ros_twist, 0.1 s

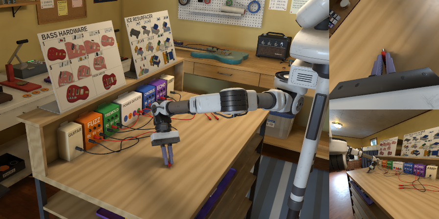R 603 348 866, -45 42 -79, 69 72 0, 11. Base. Camera 59 1397 1600, 44 -81 -39, -87 -49 3

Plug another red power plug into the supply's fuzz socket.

twist: {linear: {x: 0.018, y: -0.017, z: 0.146}, angular: {x: -0.02, y: -0.03, z: -0.22}}
gripper: {position: 0.000}
cmd_vel: {linear: {x: 0.000, y: 0.000}, angular: {z: 0.00}}
